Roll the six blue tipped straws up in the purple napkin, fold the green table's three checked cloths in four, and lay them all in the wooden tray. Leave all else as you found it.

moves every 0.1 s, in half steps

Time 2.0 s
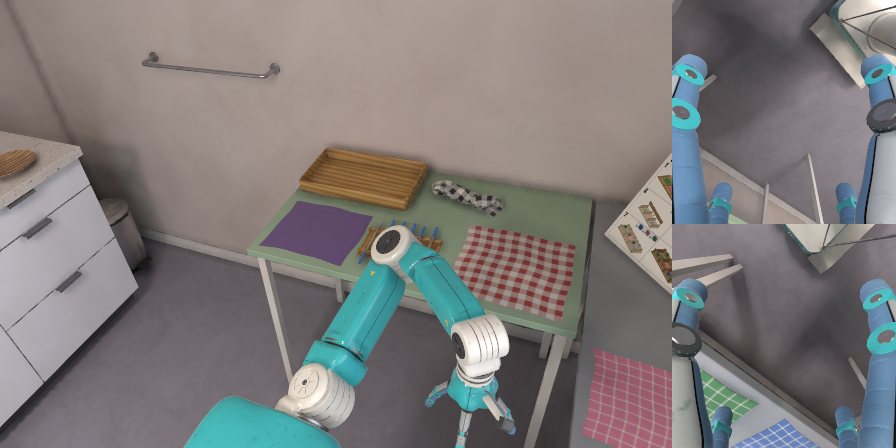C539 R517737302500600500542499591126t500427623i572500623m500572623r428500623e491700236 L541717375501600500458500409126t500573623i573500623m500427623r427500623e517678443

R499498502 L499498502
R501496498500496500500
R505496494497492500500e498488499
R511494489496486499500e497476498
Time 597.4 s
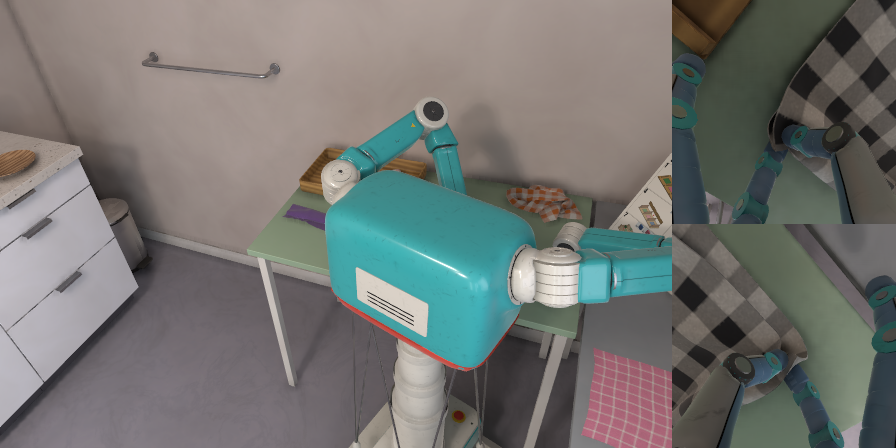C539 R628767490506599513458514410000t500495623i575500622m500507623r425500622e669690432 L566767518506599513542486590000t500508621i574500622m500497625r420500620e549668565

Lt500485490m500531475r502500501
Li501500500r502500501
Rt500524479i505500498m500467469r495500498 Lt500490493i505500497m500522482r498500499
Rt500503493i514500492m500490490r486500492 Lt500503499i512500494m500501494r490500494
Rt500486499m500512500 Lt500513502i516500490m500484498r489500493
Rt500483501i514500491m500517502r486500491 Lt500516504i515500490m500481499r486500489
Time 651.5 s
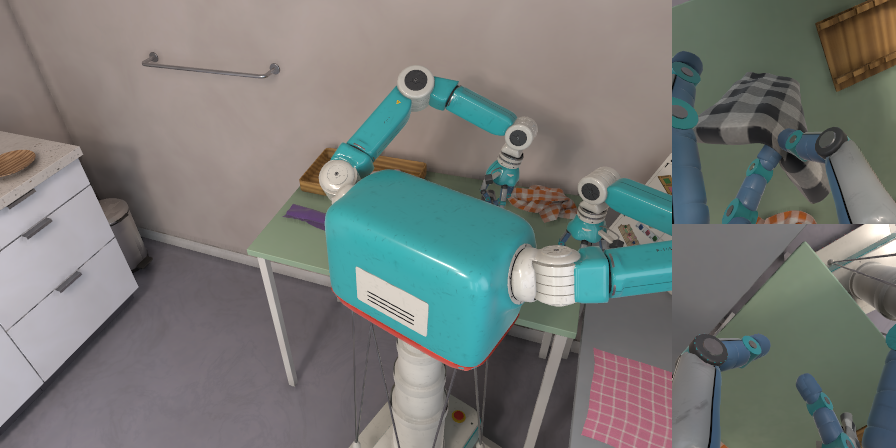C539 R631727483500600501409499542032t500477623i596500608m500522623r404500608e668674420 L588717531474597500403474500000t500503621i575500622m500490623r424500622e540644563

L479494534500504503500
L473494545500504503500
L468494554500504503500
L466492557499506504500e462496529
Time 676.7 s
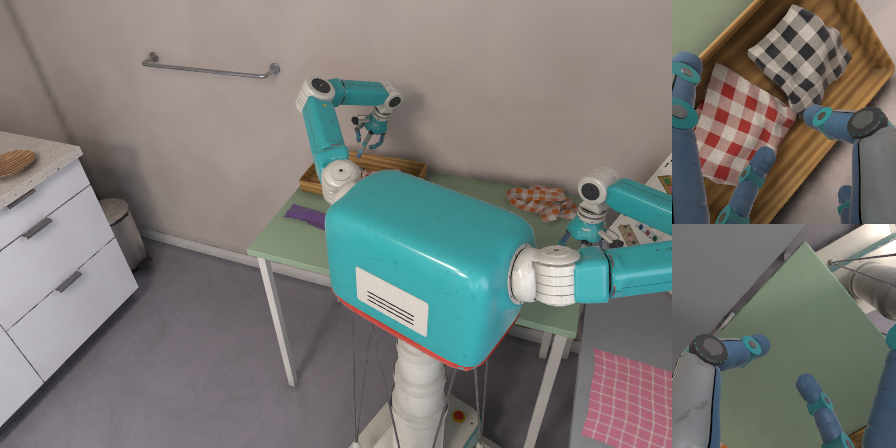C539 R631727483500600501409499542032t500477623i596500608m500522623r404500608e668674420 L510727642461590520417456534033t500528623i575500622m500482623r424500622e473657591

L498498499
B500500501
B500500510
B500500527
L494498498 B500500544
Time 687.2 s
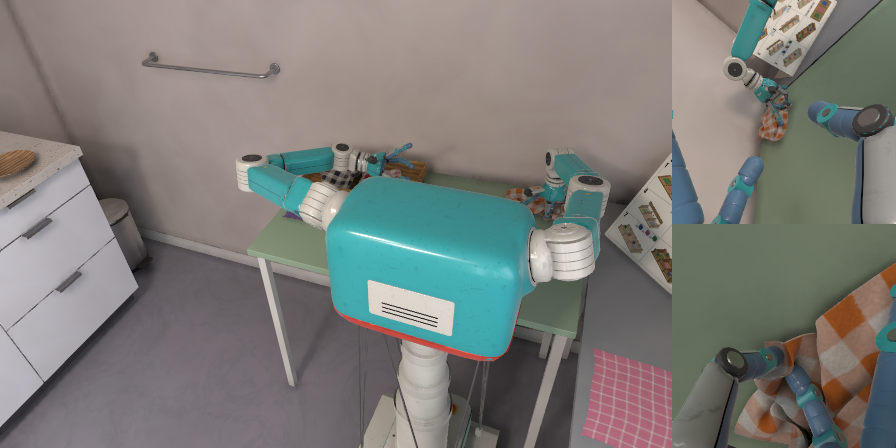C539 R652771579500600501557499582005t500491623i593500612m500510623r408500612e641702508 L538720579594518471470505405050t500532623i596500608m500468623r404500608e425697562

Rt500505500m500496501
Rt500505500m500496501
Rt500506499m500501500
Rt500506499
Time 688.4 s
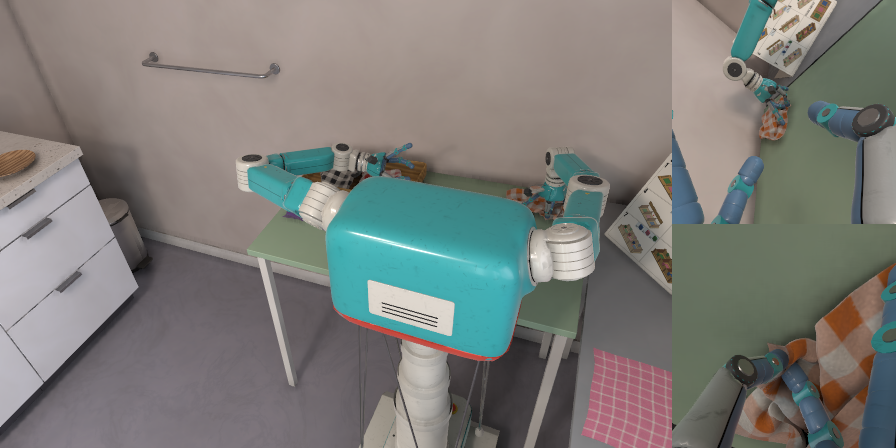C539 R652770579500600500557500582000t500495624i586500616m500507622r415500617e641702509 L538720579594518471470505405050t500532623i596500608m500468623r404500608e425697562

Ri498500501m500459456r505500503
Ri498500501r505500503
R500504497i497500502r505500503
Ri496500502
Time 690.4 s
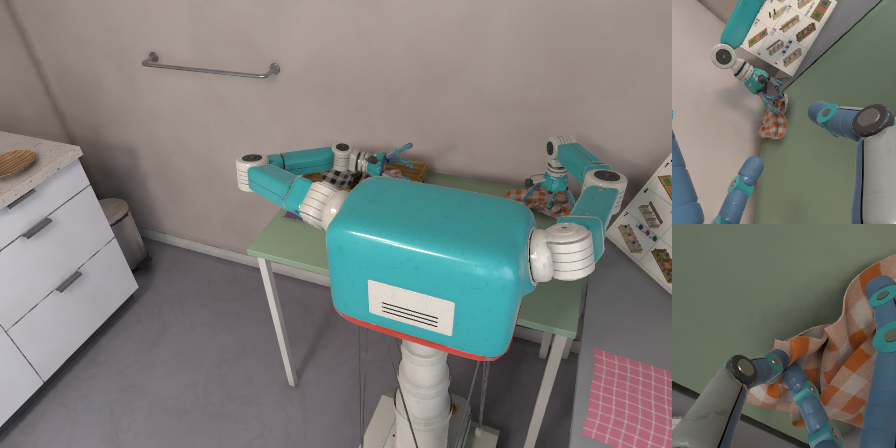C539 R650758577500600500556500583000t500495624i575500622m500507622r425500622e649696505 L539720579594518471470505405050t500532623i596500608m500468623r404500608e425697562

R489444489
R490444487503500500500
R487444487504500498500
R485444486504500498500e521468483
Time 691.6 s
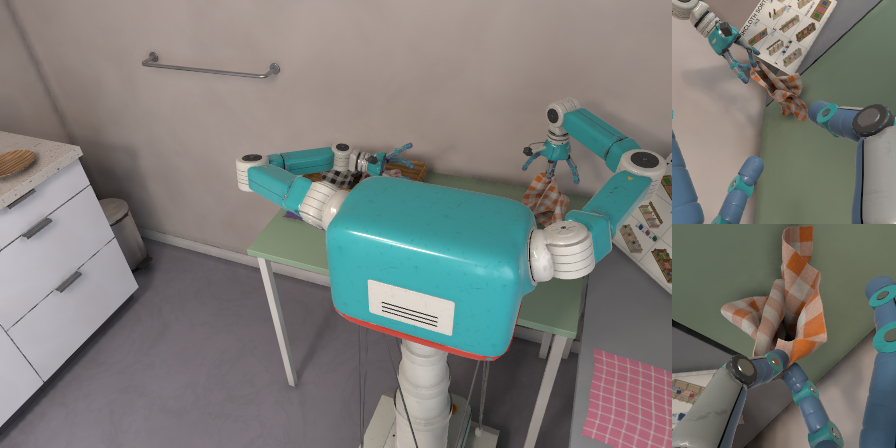C539 R642723569503599510556490583000t500495624i575500622m500507622r425500622e661678494 L538720579594518471470505405050t500532623i596500608m500468623r404500608e425697562

R485446486
R485446486503500500500
R481448485506500499500e504468488
R479448484e501470493
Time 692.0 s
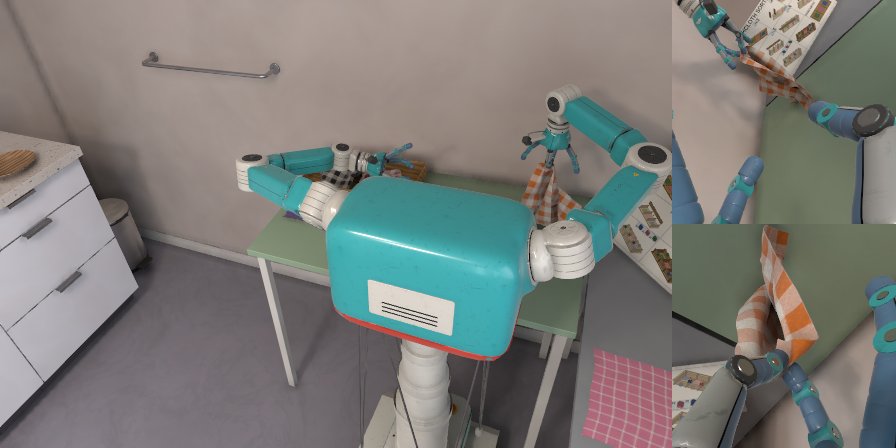C539 R638711566503599513556487582000t500495624i575500622m500507622r425500622e662672492 L539720579594518471470505405050t500532623i596500608m500468623r404500608e425697562

R478448483503500500500e499476494
R473450482503500500500
R472452484503500500500
R471450482504500501500
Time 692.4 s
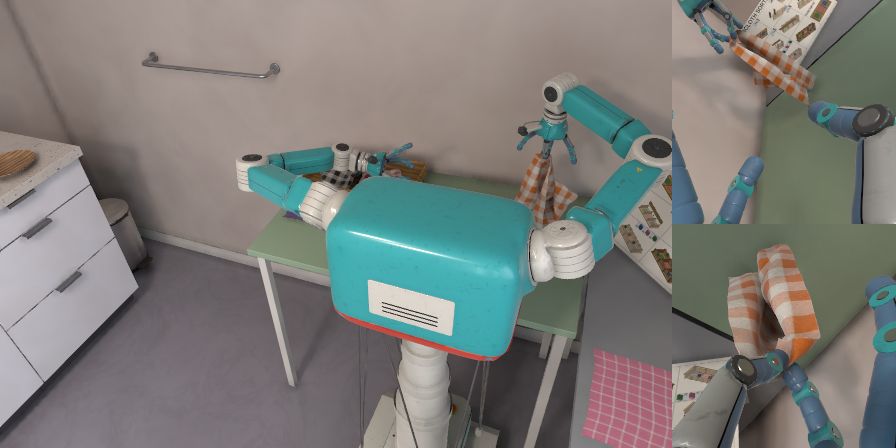C539 R633701563504599515556485582000t500495624i575500622m500507623r425500622e661667491 L539720579594518471470505405050t500532623i596500608m500468623r404500608e425697562

R471452482504500501500
R473452482503500500500
R471452482503500500500
R471450482504500498500
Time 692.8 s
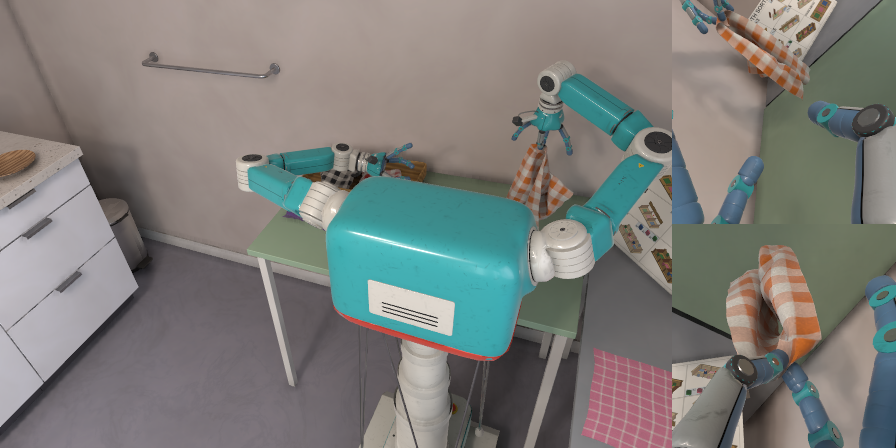C539 R627691560504598518556483581000t500495624i575500622m500507623r425500622e660662491 L538720579594518471470505405050t500532623i596500608m500468623r404500608e425697562

R472452481504500498500
R471452482504500501500
R471452482e489468494
R471452482503500500500e486454489
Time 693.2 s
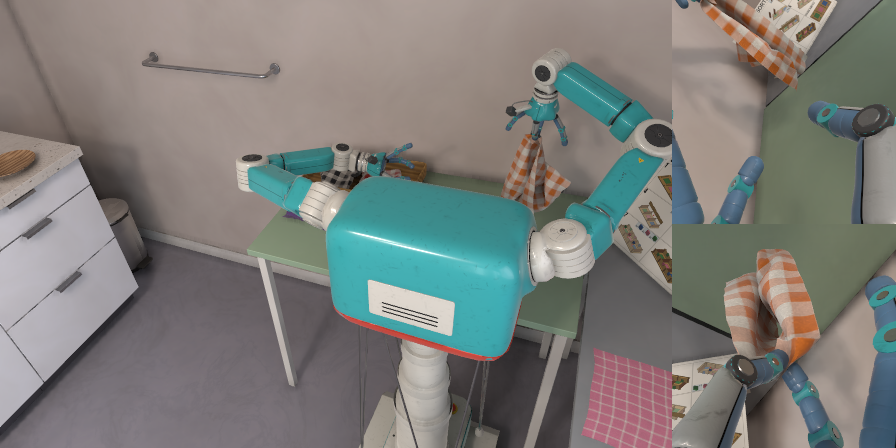C539 R620681556504598521556481581000t500495624i575500622m500507623r425500622e658656490 L539720579594518471470505405050t500532623i596500608m500468623r404500608e425697562

R471452482e487458487
R472452481504500501500e488468493
R473454482504500501500
R477458484503500500500
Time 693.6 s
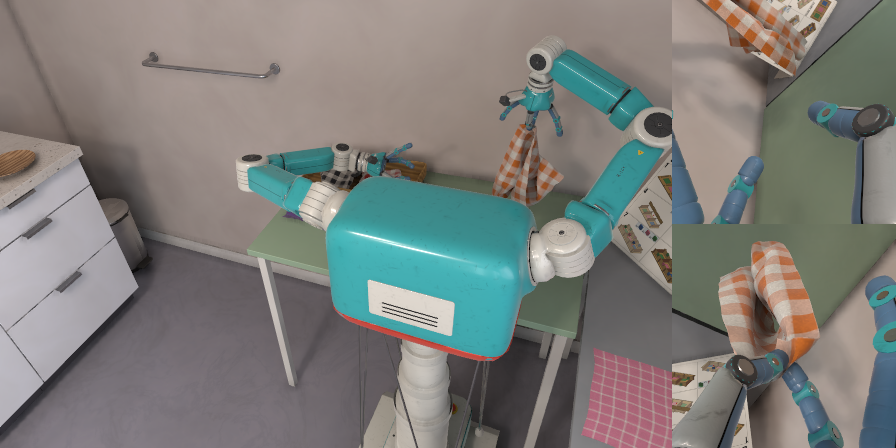C539 R614671552504597524556478580000t500495624i575500622m500507623r425500622e655648488 L539720579594518471470505405050t500532623i596500608m500468623r404500608e425697562

R477464487503498500500e486470492
R483472489e489470489
R489480491e493480489
hold
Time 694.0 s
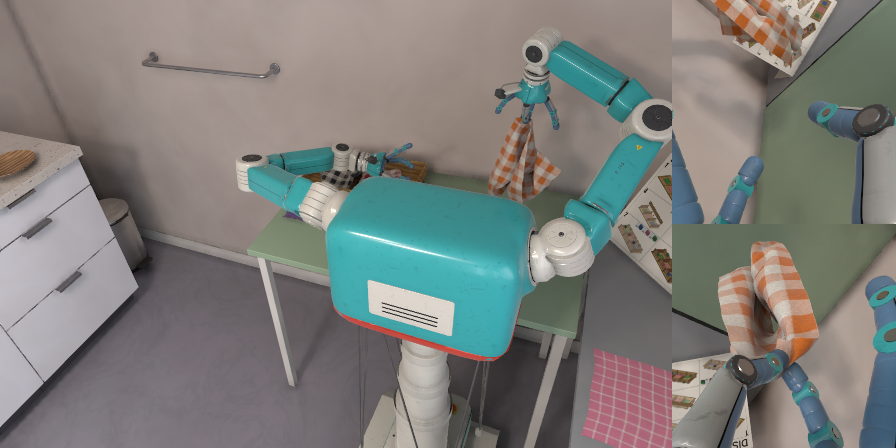C539 R611665550504597525555477580000t500495624i575500622m500507623r425500622e652642487 L538720579594518471470505405050t500532623i596500608m500468623r404500608e425697562

hold
hold
hold
hold
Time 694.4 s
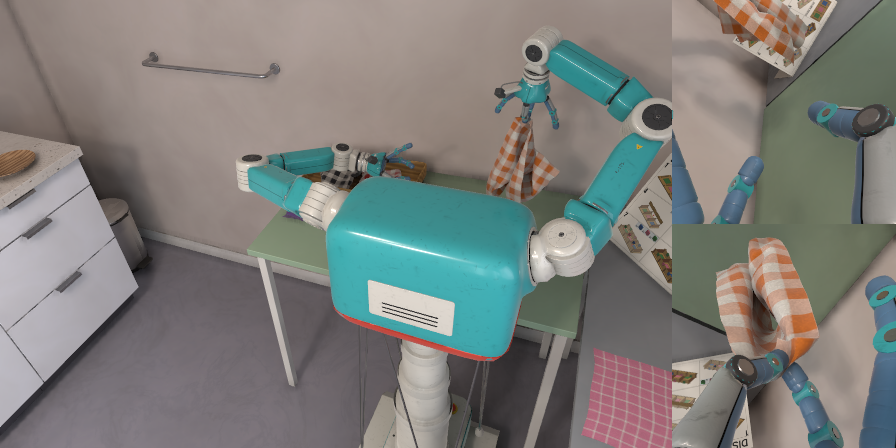C539 R610665550504597525555477580000t500495624i575500622m500507623r425500622e652642487 L538720579594518471470505405050t500532623i596500608m500468623r404500608e425697562

hold
hold
R500496497501500498500
hold
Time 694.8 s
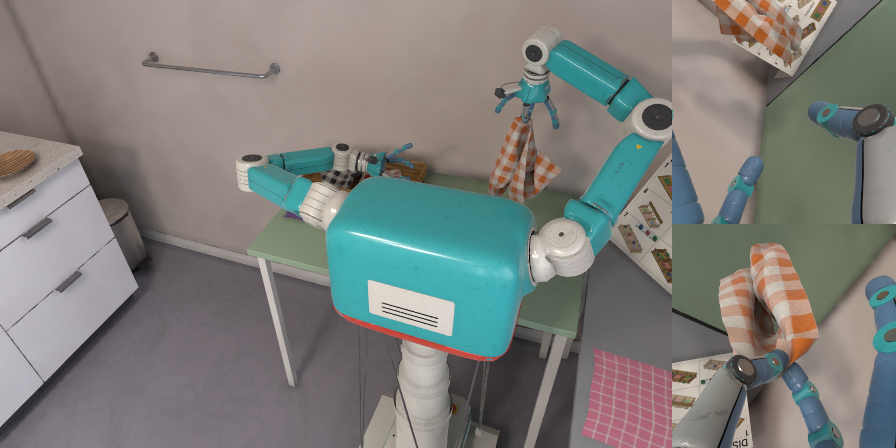C539 R611665550504597525555477580000t500495624i575500622m500507623r425500622e652642487 L538720579594518471470505405050t500532623i596500608m500468623r404500608e425697562

hold
hold
hold
hold
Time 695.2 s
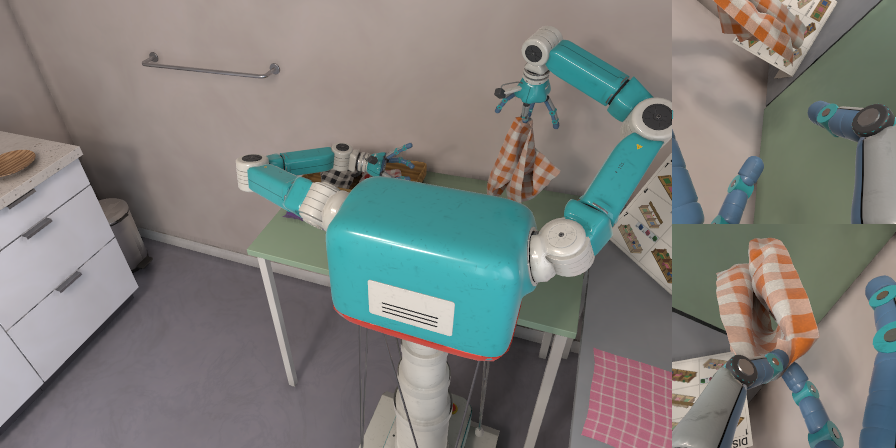C539 R611665550505597525555477580000t500495624i575500622m500507623r425500622e652642487 L538720579594518471470505405050t500532623i596500608m500468623r404500608e425697562

hold
hold
hold
hold
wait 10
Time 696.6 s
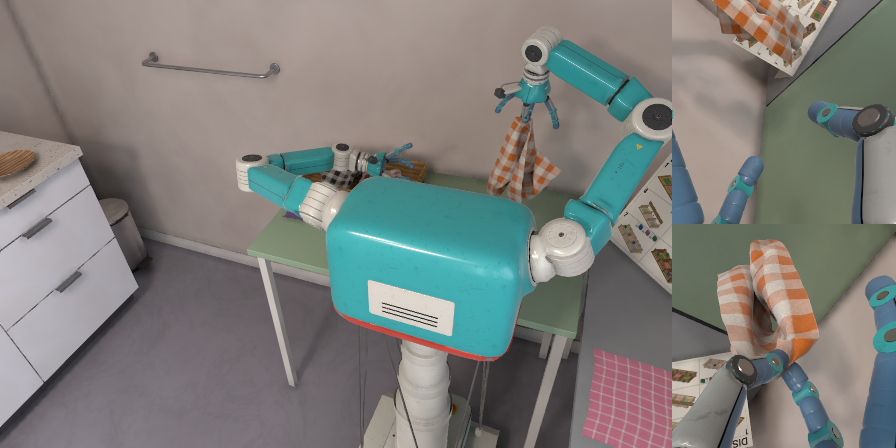C539 R611665550505597525555477580000t500495624i575500622m500507623r425500622e652642487 L538720579594518471470505405050t500532623i596500608m500468623r404500608e425697562

hold
hold
hold
hold
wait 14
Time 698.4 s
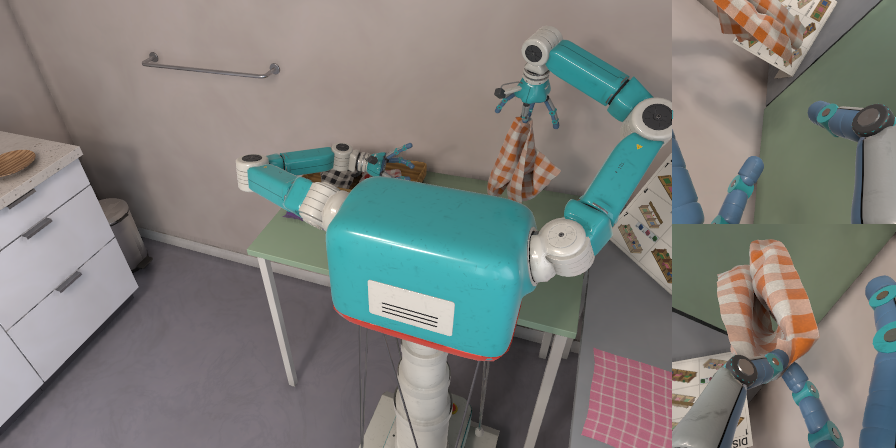C539 R611665550505597525555477580000t500495624i575500622m500507623r425500622e652642487 L538720579594518471470505405050t500532623i596500608m500468623r404500608e425697562

hold
hold
hold
hold
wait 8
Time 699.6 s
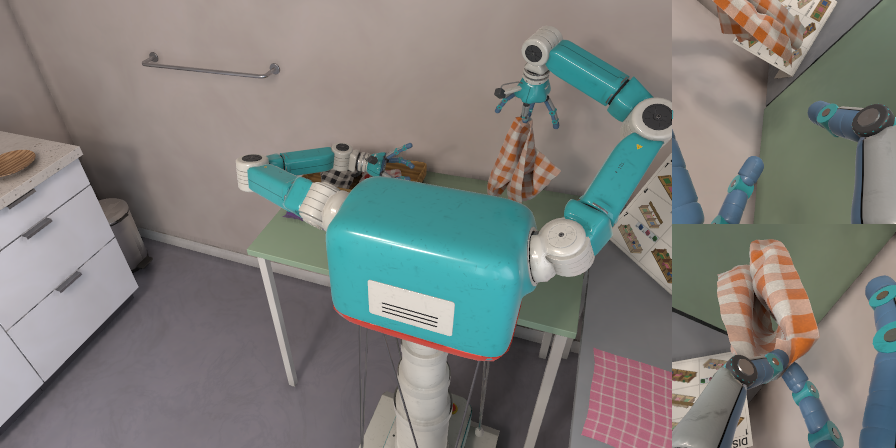C539 R611665550505597525555477580000t500495624i575500622m500507623r425500622e652642487 L538720579594518471470505405050t500532623i596500608m500468623r404500608e425697562

hold
hold
hold
hold
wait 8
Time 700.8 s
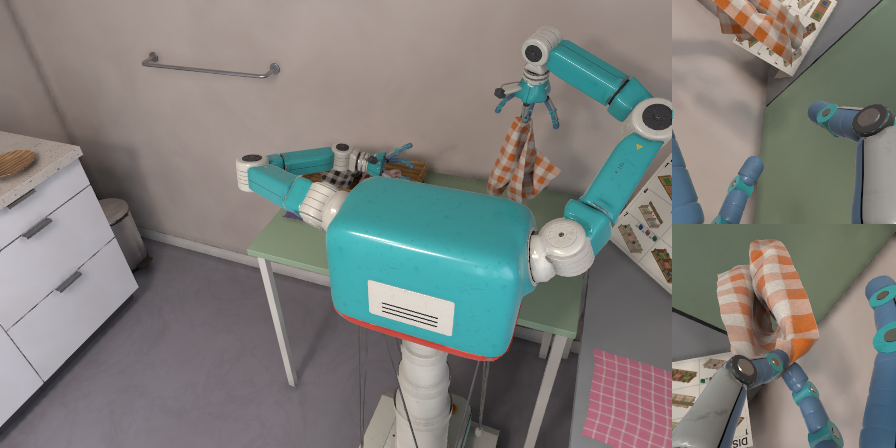C539 R611665550505597525555477580000t500495624i575500622m500507623r425500622e652642487 L538720579594518471470505405050t500532623i596500608m500468623r404500608e425697562

hold
L506492492500500497500e503514500
L517486485498502496500e508518503
L526480480495504496500e514520508
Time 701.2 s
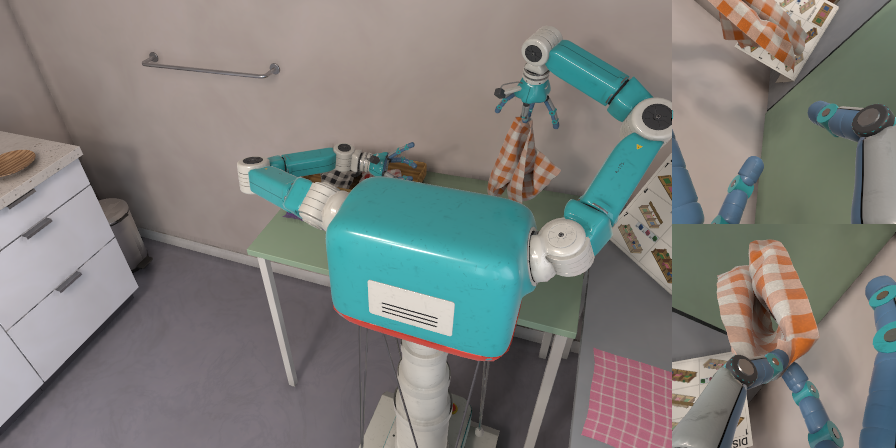C539 R611665550505597525555477580000t500495624i575500622m500507623r425500622e652642487 L541718577594516470469504405050t500532623i596500608m500468623r404500608e425699562

L534474476496504495500e520526510
L540472471496504495500e526532512
L546468467495506494500e529536515
L547468466493506492500e533538516
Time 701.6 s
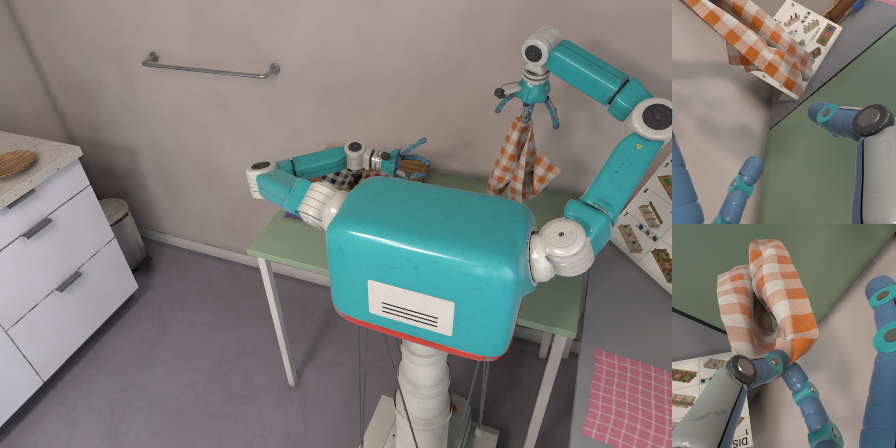C539 R611665550505597525555477580000t500495624i575500622m500507623r425500622e652642487 L550712570593510466465502406050t500532623i596500608m500468623r404500608e431706565

L546468467495506494500e536536515
L542468469495504494500e537530514
L536472473495504494500e536526513
L529478479496504495500e530520510
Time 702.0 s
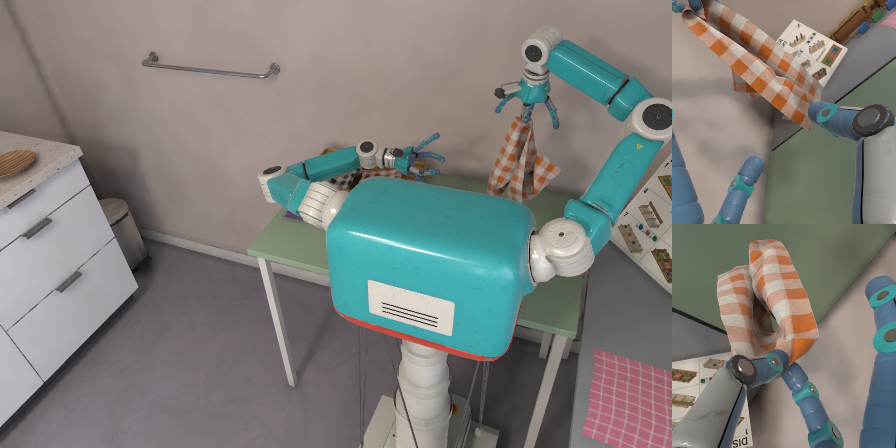C539 R611665550505597525555477580000t500495624i575500622m500507623r425500622e652642487 L559706564592504462462500408050t500532623i596500608m500468623r404500608e439712568

L521484483e522514507
L510490490e512506504
Le504502501
hold
hold
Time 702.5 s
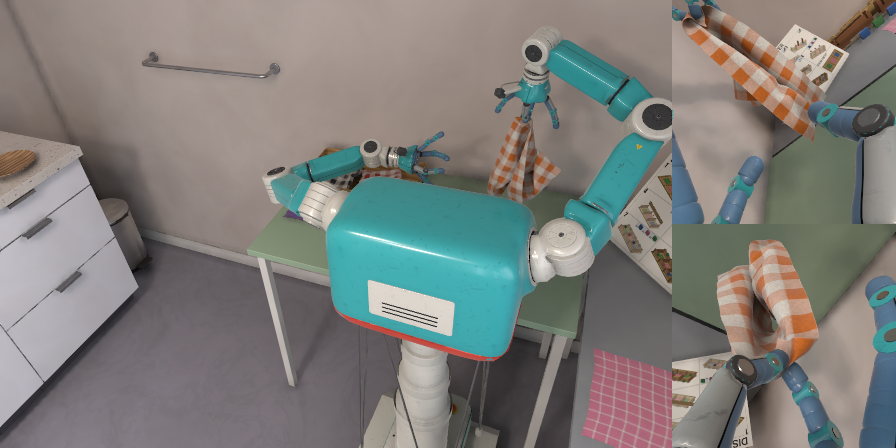C539 R611665550505597525555477580000t500495624i575500622m500507623r425500622e652642487 L561705562592504462462500408050t500532623i596500608m500468623r404500608e442714569

hold
hold
hold
hold
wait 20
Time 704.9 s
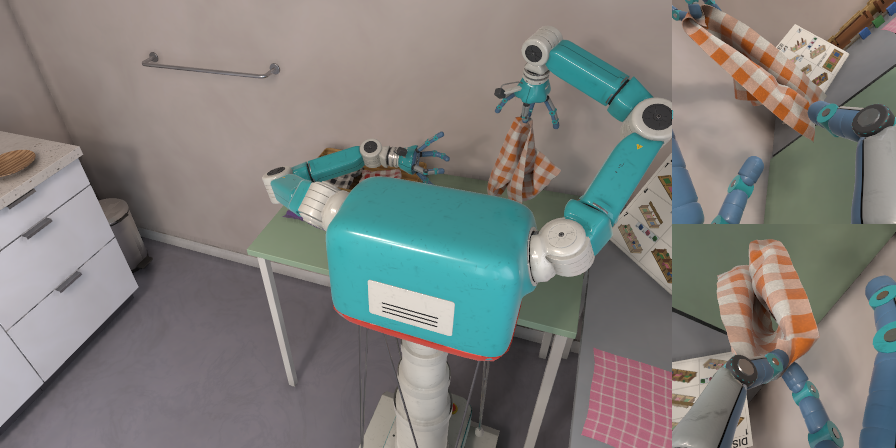C539 R611665550505597525555477580000t500495624i575500622m500507623r425500622e652642487 L561705562592504462462500408050t500532623i596500608m500468623r404500608e442714569

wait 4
R498498499500498500500 L500498497
R500498500500496500500 L501500498
R500496500501492498500 L502504497
R500496500501488498500 L502506497
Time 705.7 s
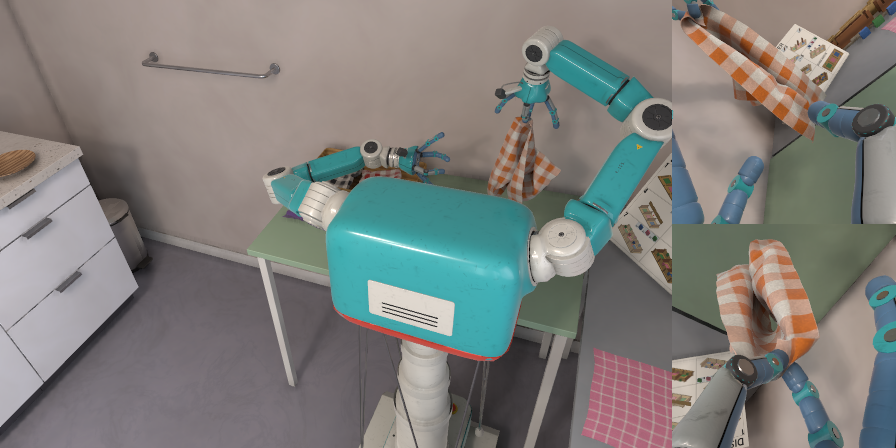C539 R611665551504597525552476582000t500495624i575500622m500507623r425500622e652642487 L562705562592504462462500408050t500532623i596500608m500468623r404500608e442714569

R500496497500486497500 L502508494
R501498498500486497500 L502508494
R500498500501486498500 L501508496
R500496500501486498500 L502508497498502499500
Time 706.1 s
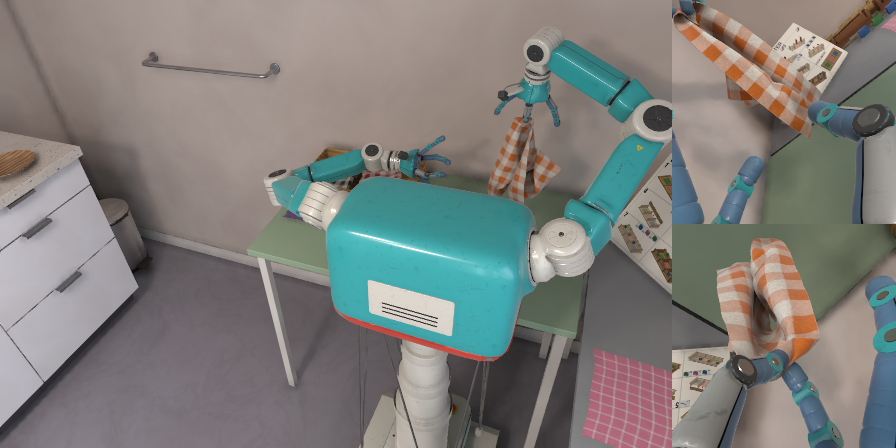C539 R611665551503597526543475587000t500495624i575500622m500507623r425500622e653643487 L562708562592504462462500408050t500532623i596500608m500468623r404500608e442716568

R498496499500486497500 L504508495
R498496499500486497500 L504508495500500500500
R500498500500484497500 L501510496
R500498500500484497500 L501510496
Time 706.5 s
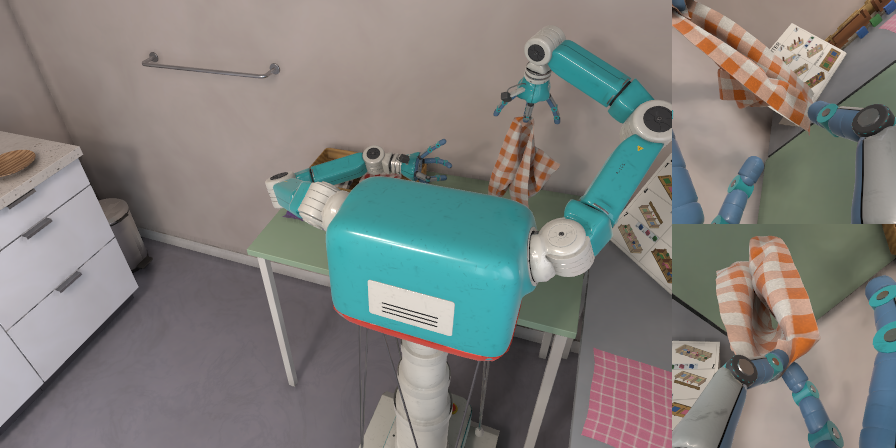C539 R611665551502597526532475591000t500495624i575500622m500507623r425500622e653644487 L563710561592503461461500408050t500532623i596500608m500468623r404500608e443718568

R500496500500486497500 L504508495
R500496500501486498500 L502508497
R500498500501484498500 L502508497
R501498498500484497500 L504508495
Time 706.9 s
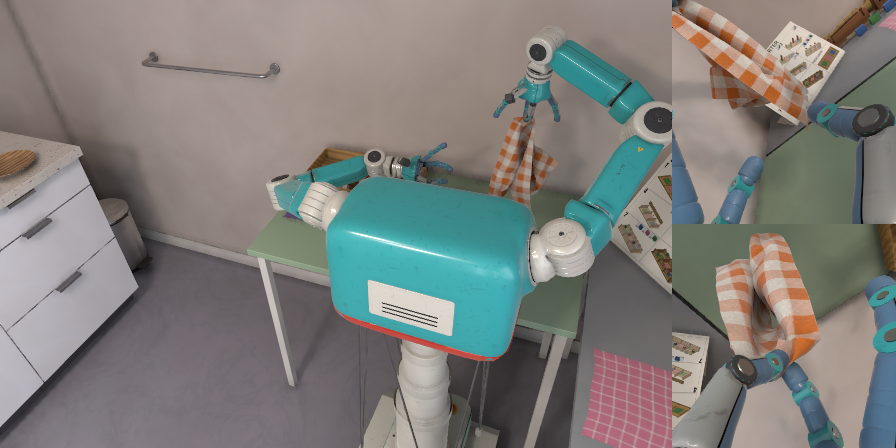C539 R611665552500596526521474594000t500495624i575500622m500507623r425500622e653644487 L563713560592503461461500408050t500532623i596500608m500468623r404500608e444720567

R500496500500486497500 L504508495
R498496499500486497500 L501508496
R498496499501486496500 L501508496
R500498500502486497500 L504508495e501504498
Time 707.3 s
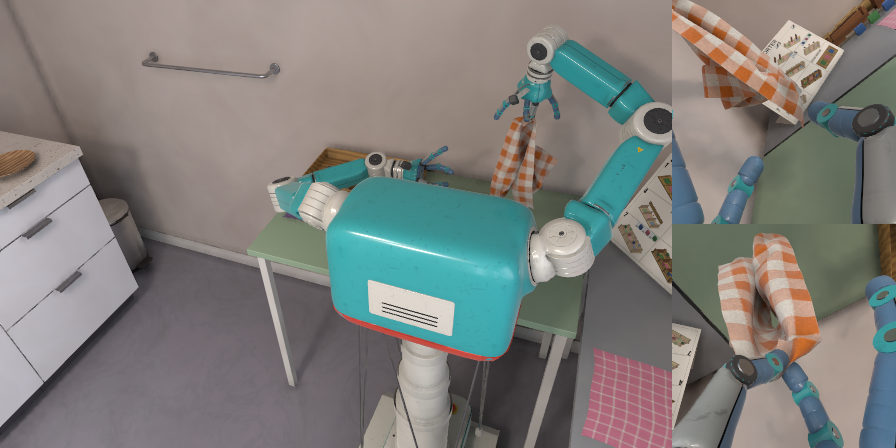C539 R611665552500597526510474596000t500495624i575500622m500507623r425500622e653645488 L564715560592503461461500408050t500532623i596500608m500468623r404500608e444722567

R500498500501484498500 L504508495e503502500
R500496500500484497500 L501508496e501504498
R500496500500486497500 L501510496e502508497
R498496499500486497500 L501508496e502508497
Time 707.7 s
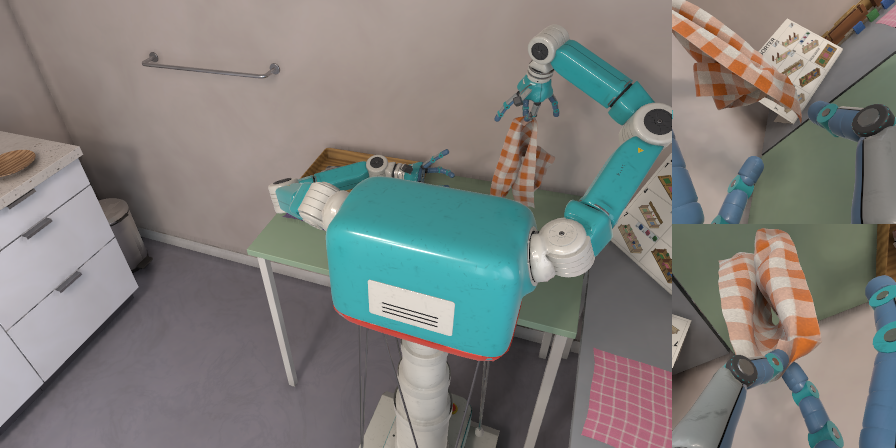C539 R611665552499596526499474596000t500495624i575500622m500507623r425500622e654646488 L565717559592503461461500408050t500532623i596500608m500468623r404500608e445722566

R501498498500486497500 L504508495e504508498
R500498500500486497500 L504508495e504508498
R500498500501484498500 L504508495e502508497
R500496500501484498500 L501508496e502506497
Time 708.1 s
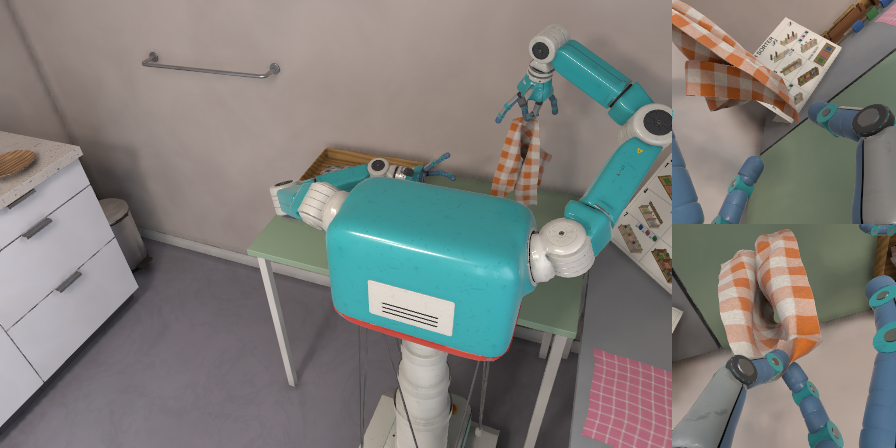C539 R611665552497597526487474596000t500495624i575500622m500507623r425500622e654646488 L566720558592503461461500408050t500532623i596500608m500468623r404500608e446724566

R500496500500486497500 L502508494e502508497
R498496499500486497500 L504510495e502508497
R498496499500484497500 L502510497e502508497
R501496498501484498500 L502508497e502508497
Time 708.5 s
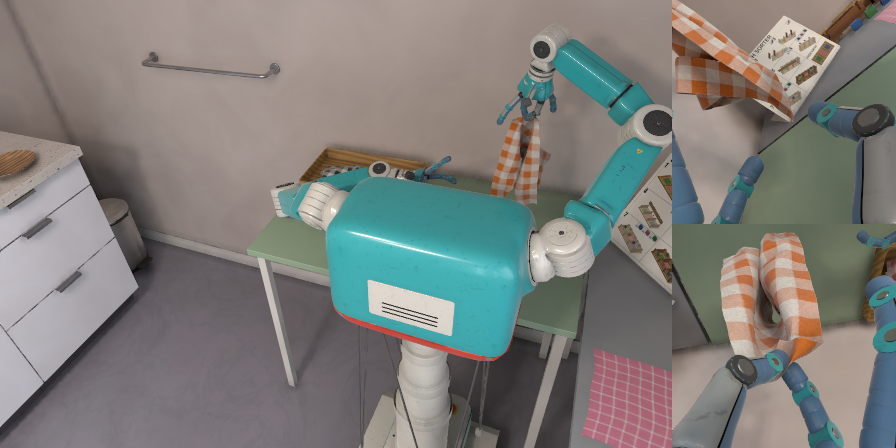C539 R612665553496597525475474593000t500495624i575500622m500507623r425500622e654647489 L566722558592503461461500408050t500532623i596500608m500468623r404500608e446726565

R500498500501486498500 L501506496e502506497
R500498500500488497500 L501506496e502506497
R498498499500492497500 L501504496e502506497
R500496497501494498500 L502502497e501504498
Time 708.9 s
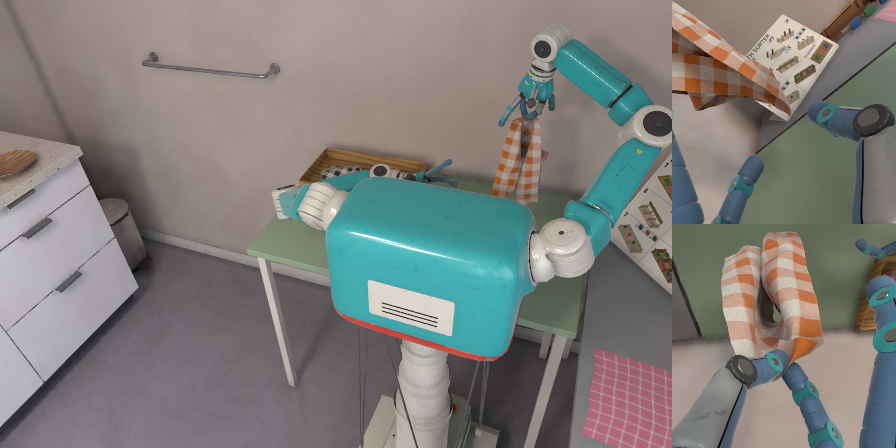C539 R612665553495597525467475591000t500495624i575500622m500507623r425500622e654647489 L567724557592503461461500408050t500532623i596500608m500468623r404500608e447727564

Le501502498
hold
R498498499 L498498499
hold
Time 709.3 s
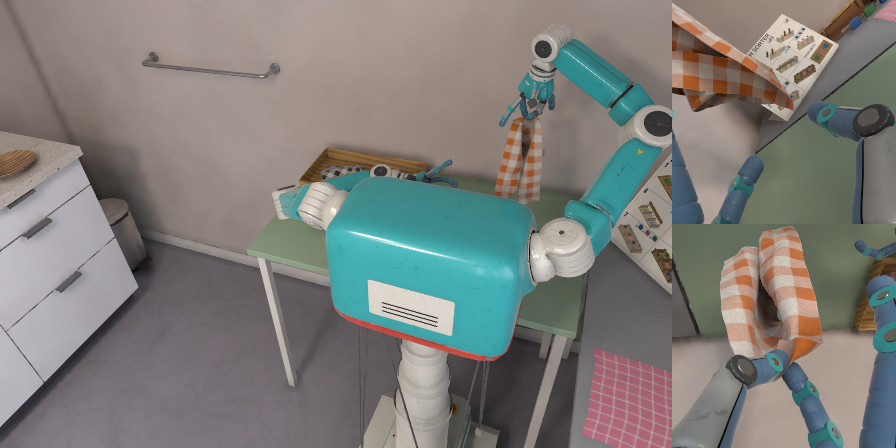C539 R612664553495597526465474590000t500495624i575500622m500507623r425500622e654647489 L567725557592503461461500408050t500532623i596500608m500468623r404500608e447727564

hold
hold
hold
hold
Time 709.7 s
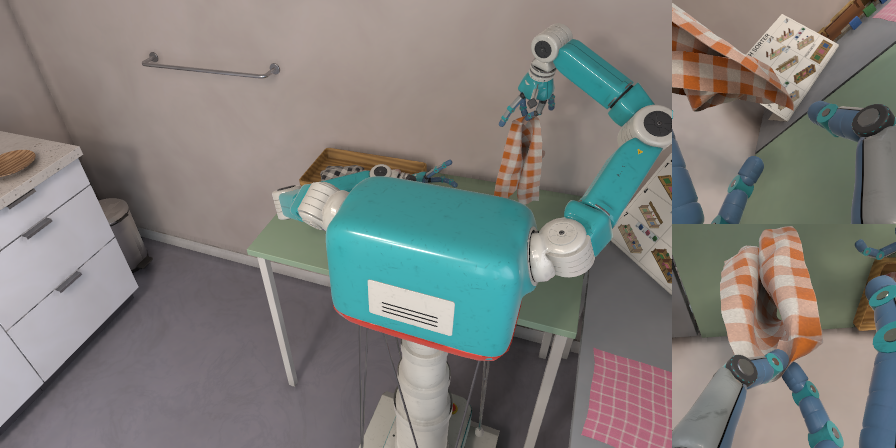C539 R612665553495597526465474590000t500495624i575500622m500507623r425500622e654647489 L567725557592503461461500408050t500532623i596500608m500468623r404500608e447727564

hold
hold
hold
hold
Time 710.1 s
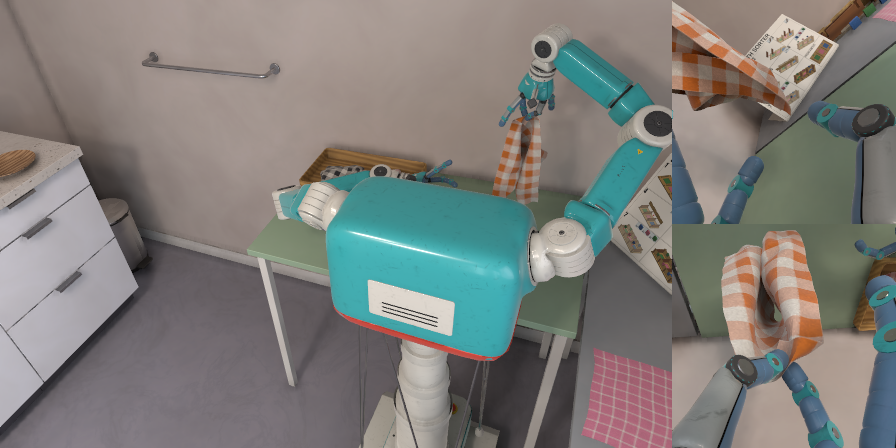C539 R612665553495597526465474590000t500495624i575500622m500507623r425500622e654647489 L567725557592503461461500408050t500532623i596500608m500468623r404500608e447727564

hold
hold
hold
hold
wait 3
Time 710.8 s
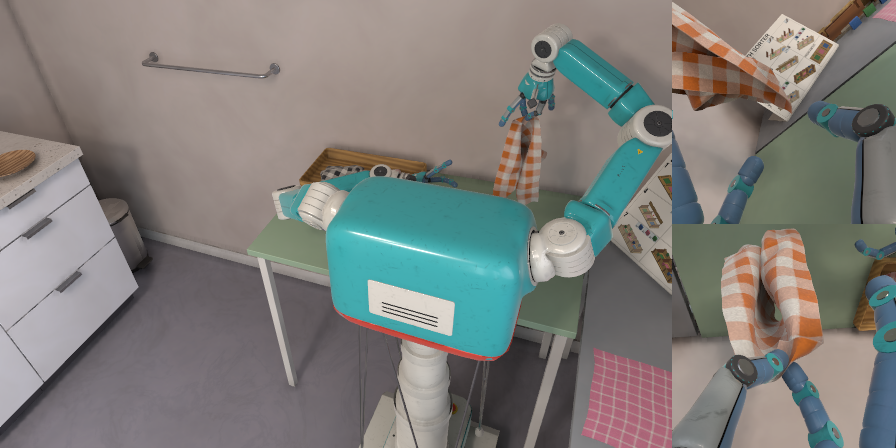C539 R612665553495597526465474590000t500495624i575500622m500507623r425500622e654647489 L567725557592503461461500408050t500532623i596500608m500468623r404500608e447727564

hold
hold
hold
hold
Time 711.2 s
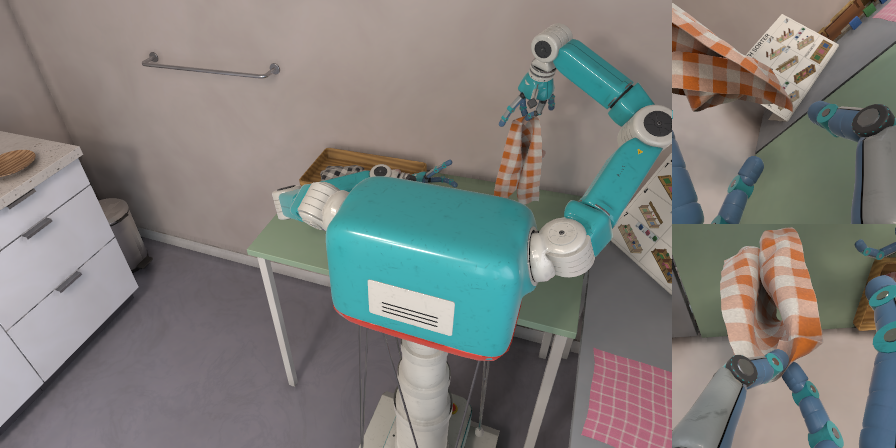C539 R612665553495597526465474590000t500495624i575500622m500507623r425500622e654647489 L567725557592503461461500408050t500532623i596500608m500468623r404500608e447727564

R500498497500502500500
R500498497500506500500 L500496500
R500496497500510503500 L502498501500502500500
R498496496500514503500 L503498502
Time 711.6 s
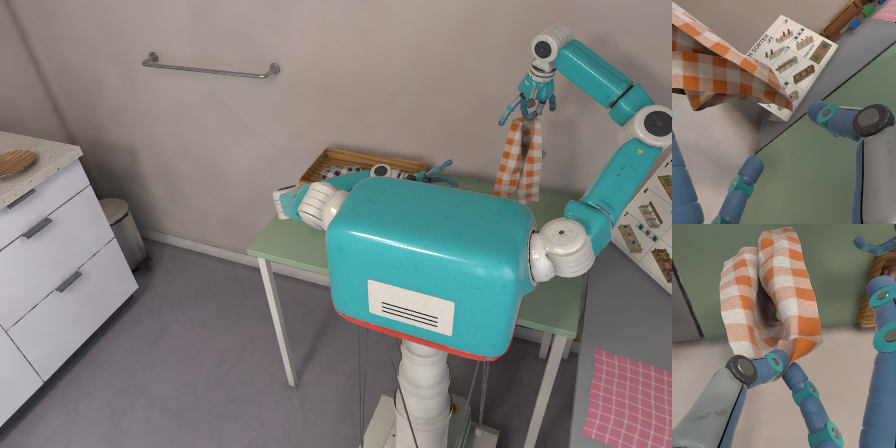C539 R612664553495596526471474592000t500495624i575500622m500507623r425500622e654647489 L567725557592503460460500408050t500532623i596500608m500468623r404500608e447727564

R498498496500518503500 L503498502
R496498495500518503500 L503496502
R496496495500518503500 L503496502
R498496496500518503500 L503498502500502500500
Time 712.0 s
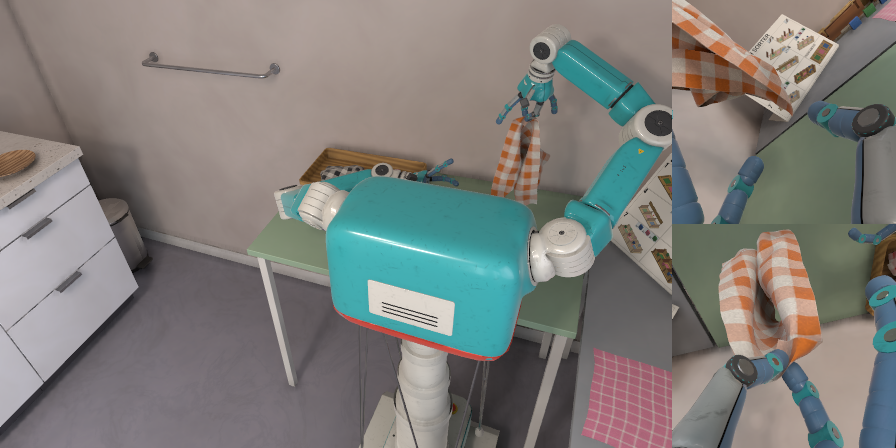C539 R611665552497596526485473595000t500495624i575500622m500507623r425500622e654647488 L568725558592503460460500408050t500532623i596500608m500468623r404500608e448728565

R498496496500518503500 L502498504
R498496496500518503500 L502498504
R496496495500518503500 L503498502
R496498495500518503500 L503498502501502498500
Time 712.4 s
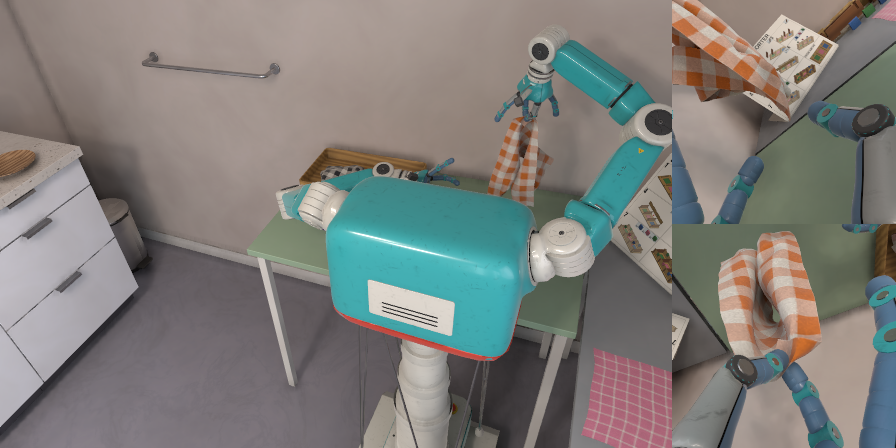C539 R611664552499596527499473596000t500495624i575500622m500507623r425500622e654646488 L569725559591503459459500409050t500532623i596500608m500468623r404500608e450728565

R498498496500520503500 L503498502
R498496496500520503500 L503498502
R498496496500518503500 L503498502
R499498494500518503500e501492493 L503498502500502500500
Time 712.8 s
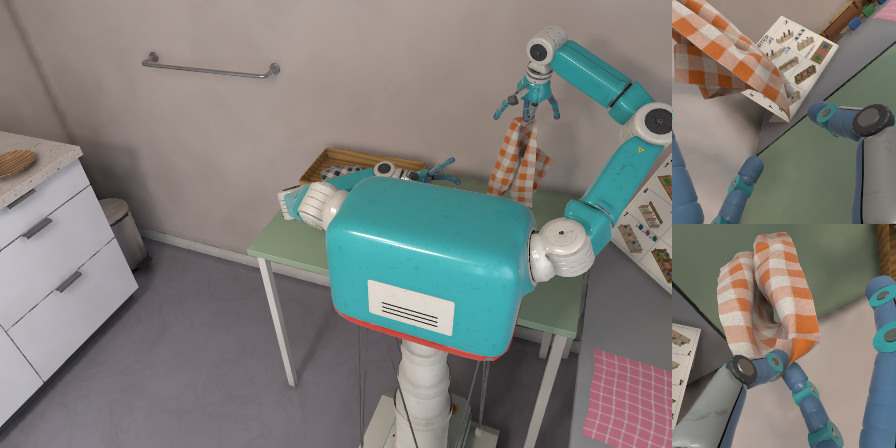C539 R611664551500596527512473596000t500495624i575500622m500507623r425500622e654645488 L570725560591503458458500409050t500532623i596500608m500468623r404500608e451729565

R499498494500518503500 L504498505
R496496495500518503500 L504498505
R496496495500520503500 L503498502
R498498496500520503500 L503498502500502500500
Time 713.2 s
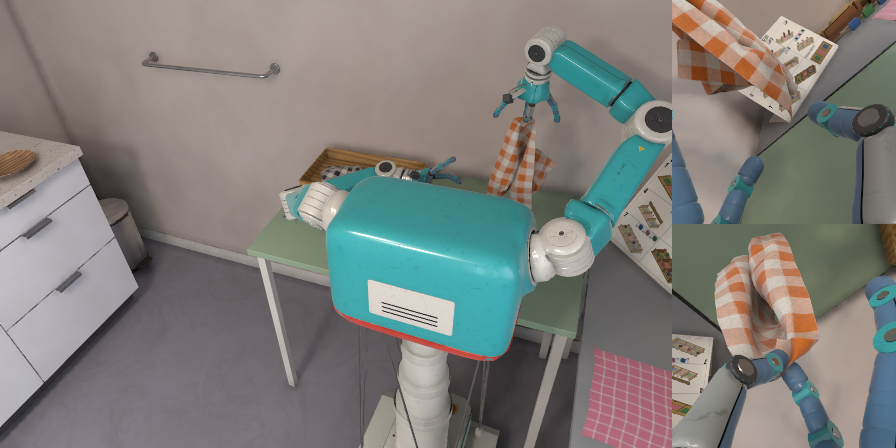C539 R610664550502596527528473592000t500495624i575500622m500507623r425500622e653644487 L571725561590503457457500410050t500532623i596500608m500468623r404500608e452729565

R498498496500518503500 L503498502
R498498496500518503500 L503496502
R496496495500518503500 L503498502
R496496495500518503500 L503498502500502500500
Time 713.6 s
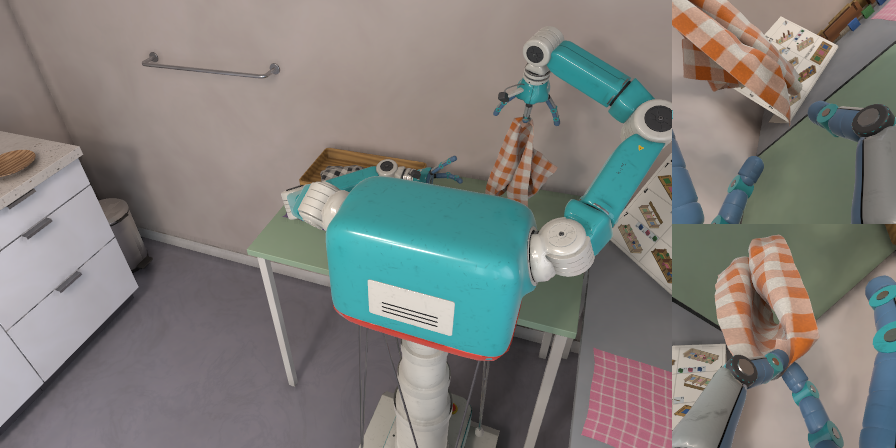C539 R610665550504596527541474587000t500495624i575500622m500507623r425500622e653643487 L572725562590503457457500410050t500532623i596500608m500468623r404500608e454729566

R499496494500518503500 L503498502
R499498494500518503500 L502498504
R498498496500520503500 L502498504
R496496495500520503500 L503496502
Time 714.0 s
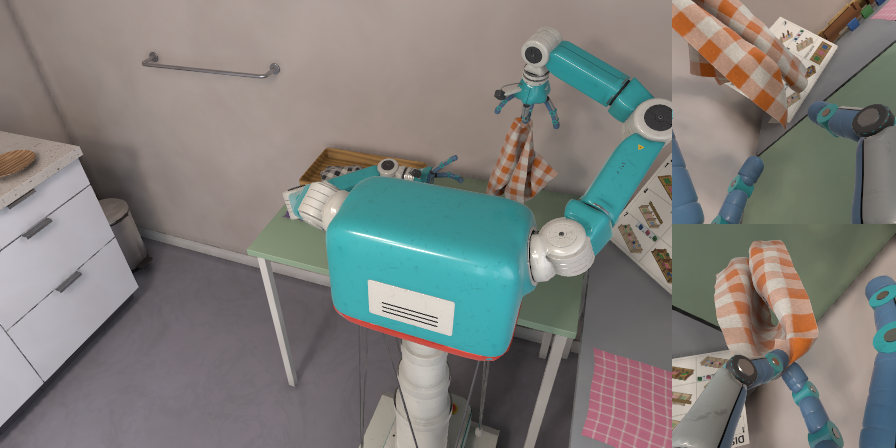C539 R610665549505596526552475581000t500495624i575500622m500507622r425500622e653642486 L572725563590503456456500410050t500532623i596500608m500468623r404500608e455729566

R498496496502518501500 L503496502500502500500
R498498496502518501500 L503498502
R498498496502518504500 L503498502
R496496495502518504500 L505498504
